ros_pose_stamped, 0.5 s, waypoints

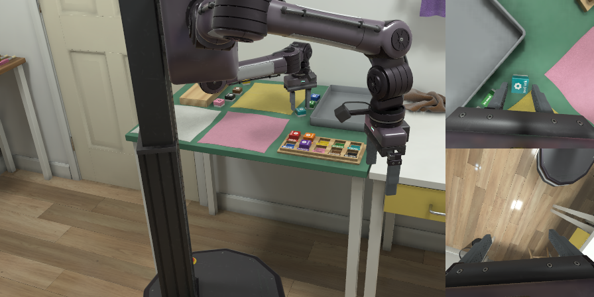R 386 -478 265, 0 0 -100, 0 100 0, 110. L 390 365 38, 0 0 -100, -98 -18 0, 45. Base. Camera 32 -1375 862, 3 87 -49, 99 -7 -7
right_pose: {position: {x: 0.3858, y: -0.4785, z: 0.2650}, orientation: {x: 0.000, y: -1.000, z: -0.001, w: 0.001}}
right_gripper: {position: 0.1100}
left_pose: {position: {x: 0.3897, y: 0.3649, z: 0.0377}, orientation: {x: 0.767, y: -0.642, z: 0.001, w: 0.000}}
left_gripper: {position: 0.0453}
base: {forward: 0.0000, left: 0.0000, turn_left: 0.000}

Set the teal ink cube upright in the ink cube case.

right_pose: {position: {x: 0.3859, y: -0.4784, z: 0.2649}, orientation: {x: 0.000, y: -1.000, z: 0.000, w: 0.001}}
left_pose: {position: {x: 0.3884, y: 0.3650, z: 0.0211}, orientation: {x: 0.767, y: -0.642, z: 0.001, w: 0.000}}
base: {forward: -0.0001, left: 0.0000, turn_left: 0.000}
